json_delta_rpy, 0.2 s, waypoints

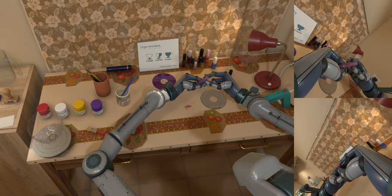R 617 -32 936, 11 99 4, 99 -11 10, 6, tips 13 36 121, 25 56 121, 6 59 122, -8 29 64, -17 31 57. L 623 -25 906, -17 -98 -4, -99 17 -1, 0, tips 16 -45 119, 23 -53 121, 6 -46 118, -8 -29 64, -17 -31 57. Camera -84 227 1654, 65 -1 -76, -4 -100 -2

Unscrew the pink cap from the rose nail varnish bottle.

{"right": {"position": {"x": 0.7, "y": -2.3, "z": 1.7}, "rotation": {"roll": 0.1, "pitch": -0.1, "yaw": -0.1}, "grip": 0.00, "thumb": {"thumb_x": 8.2, "thumb_y": 40.7, "thumb_z": -26.8}, "index": {"index_x": -3.7, "index_y": -15.2, "index_z": -5.9}, "middle": {"middle_x": -1.2, "middle_y": -22.6, "middle_z": -12.9}, "ring": {"ring_x": -0.3, "ring_y": 0.1, "ring_z": -1.6}, "little": {"little_x": 0.9, "little_y": 0.1, "little_z": 0.7}}, "left": {"thumb": {"thumb_x": 5.1, "thumb_y": -35.3, "thumb_z": -24.1}, "index": {"index_x": -5.6, "index_y": 24.0, "index_z": -12.1}, "middle": {"middle_x": -1.4, "middle_y": 10.3, "middle_z": -6.4}, "ring": {"ring_x": -0.7, "ring_y": 0.0, "ring_z": -1.1}, "little": {"little_x": 1.2, "little_y": -0.2, "little_z": 1.1}}}
